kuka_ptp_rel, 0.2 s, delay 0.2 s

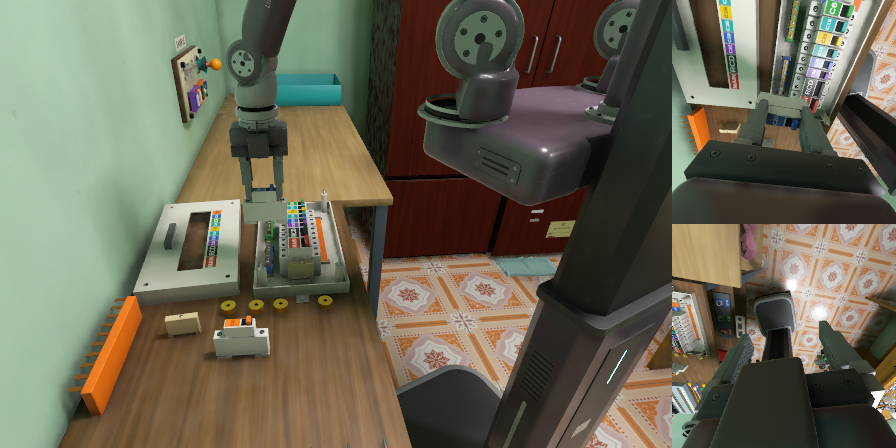R joints -8 14 -1 120 0 47 8, 388 -144 370, 0 0 -100, 0 -100 0, 94. L joints 50 8 61 86 -2 25 111, 267 441 178, -2 0 -100, -35 -94 1, 44. Torso joints 828. Base. Camera -372 630 502, 75 -40 -52, -46 -89 2

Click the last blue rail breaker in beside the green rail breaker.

L: PTP_REL {A1 -7.43, A2 1.44, A3 -1.42, A4 -1.61, A5 0.21, A6 1.58, A7 7.24}
L: GRIP(34.3)
